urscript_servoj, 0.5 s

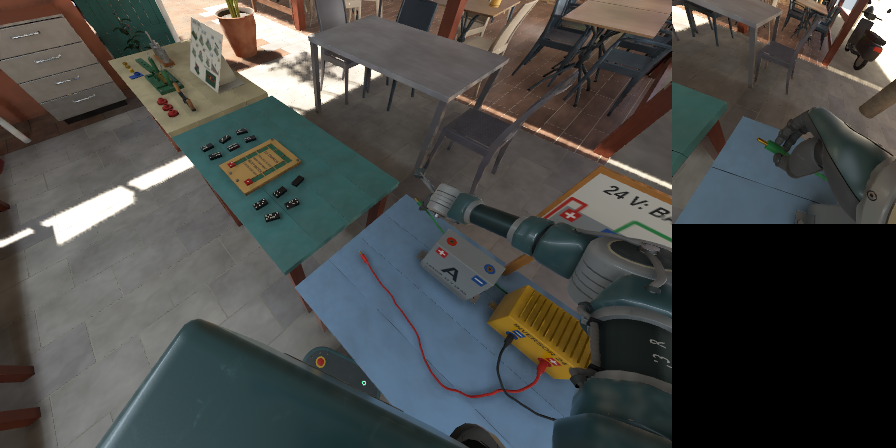R joints 75 27 -108 73 -144 47 -67, 689 -81 895, 15 29 -95, 87 -49 -1, 9, tips 15 34 124, 23 59 125, 6 57 125, -9 41 58, -21 41 52. Torso joints 814. Base. Head 22 57. Camera 120 24 1522, 51 21 -84, 38 -93 0
servoj([1.3035, 0.4663, -1.8783, 1.2704, -2.5057, 0.8286, -1.1625])
rq_move(232)
set_thumb([0.015, 0.034, 0.124])
set_index([0.023, 0.059, 0.125])
set_middle([0.006, 0.057, 0.125])
set_ring([-0.009, 0.041, 0.058])
set_little([-0.021, 0.041, 0.052])
set_torso([0.814])
set_base([0.000, 0.000, 0.0000])
set_head([0.3851, 0.9869])

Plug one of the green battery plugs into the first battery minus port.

servoj([1.3551, 0.6821, -1.6481, 1.5723, -2.4776, 0.7916, -0.8135])
rq_move(255)
set_thumb([0.017, 0.057, 0.115])
set_index([0.022, 0.049, 0.121])
set_middle([0.005, 0.046, 0.120])
set_ring([-0.010, 0.041, 0.056])
set_little([-0.021, 0.042, 0.051])
